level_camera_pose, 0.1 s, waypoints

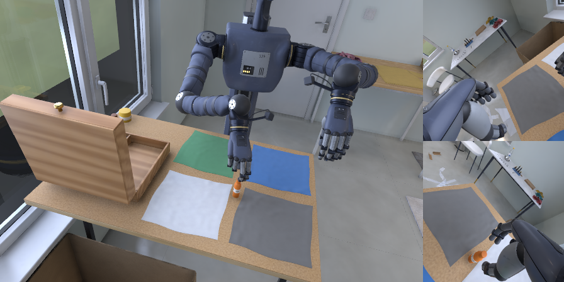R 158 632 722, 0 100 0, 10 0 -100, 44, tips 15 17 125, 24 76 125, 6 76 125, -10 40 66, -22 39 60. L 380 486 685, 0 100 0, 25 0 97, 56, tips 15 -12 124, 21 -82 126, 4 -82 125, -12 -83 122, -28 -85 109. Base. Camera 1569, 5 58 81, 100 -9 0
R539658431500600500510500400044t500500500i500500500m500500500r500500500l500500500 L595621421500600500525500597056t500500500i500500500m500500500r500500500l500500500 B500500500

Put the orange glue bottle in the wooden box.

R540662431500600500509500400035t500506499i499499500m500498499r500500499l501500499 Lt500501500l500499500
